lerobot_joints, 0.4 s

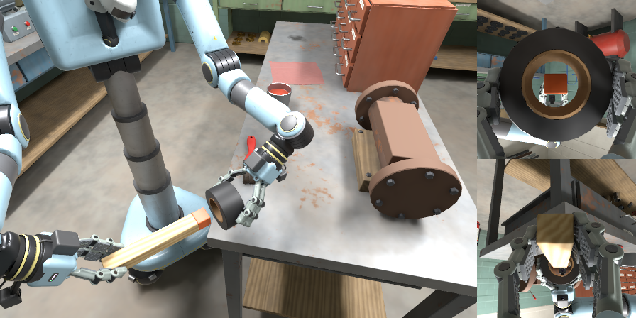R joints 41 10 58 46 -100 -88, 583 -192 974, 0 61 -79, -100 1 0, 32. L joints 39 0 53 53 -91 -88, 582 58 965, 1 -80 -60, 100 1 1, 96. Torso joints 569. Camera 919 -129 1480, -61 39 -69, 55 84 -1
{"right_j1.pos": 41.0, "right_j2.pos": 9.8, "right_j3.pos": 58.4, "right_j4.pos": 45.8, "right_j5.pos": -100.2, "right_j6.pos": -87.9, "right_grip.pos": 31, "left_j1.pos": 39.3, "left_j2.pos": 0.0, "left_j3.pos": 53.2, "left_j4.pos": 52.9, "left_j5.pos": -90.6, "left_j6.pos": -88.5, "left_grip.pos": 92, "t1.pos": 569.0}

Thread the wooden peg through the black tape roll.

{"right_j1.pos": 40.3, "right_j2.pos": 9.4, "right_j3.pos": 59.1, "right_j4.pos": 46.5, "right_j5.pos": -99.8, "right_j6.pos": -87.3, "right_grip.pos": 0, "left_j1.pos": 39.1, "left_j2.pos": 0.0, "left_j3.pos": 53.5, "left_j4.pos": 53.0, "left_j5.pos": -90.7, "left_j6.pos": -88.3, "left_grip.pos": 83, "t1.pos": 569.1}
